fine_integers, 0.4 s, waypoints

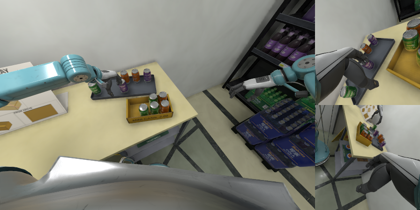R 499 -386 993, 0 0 -100, 24 97 0, 67, tips 15 6 125, 21 88 126, 4 88 125. L 479 268 1007, 0 0 -100, -99 17 0, 67, tips 15 -6 124, 22 -88 125, 4 -88 125. Base. Camera 117 8 1420, 56 6 -83, 10 -99 0
49935,-38625,99295,-3826,-31174,5,6715,1459,583,12483,2131,8797,12567,403,8799,12525,47944,26812,100686,20240,-23949,4,6713,1497,-559,12396,2163,-8763,12504,380,-8781,12526,0,0,0

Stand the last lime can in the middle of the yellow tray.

49930,-38631,99260,-3822,-31171,16,6711,1467,592,12485,2126,8817,12566,410,8838,12519,53116,40667,100539,16584,-26695,-1,6751,1498,-573,12396,2160,-8768,12510,382,-8803,12528,-17,18,2
